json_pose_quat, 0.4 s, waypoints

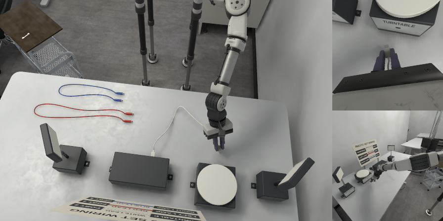R 869 316 59, 50 24 -83, 42 -91 -1, 16. Base. Camera 1246 122 1089, -45 -5 -89, -13 99 1
{"arm": {"position": [0.869, 0.316, 0.059], "rotation": [0.066, -0.934, -0.204, -0.284], "gripper": 0.016}, "base": [0.000, 0.000, 0.000]}

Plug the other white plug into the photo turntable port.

{"arm": {"position": [0.892, 0.312, 0.060], "rotation": [0.010, -0.956, -0.030, -0.291], "gripper": 0.008}}
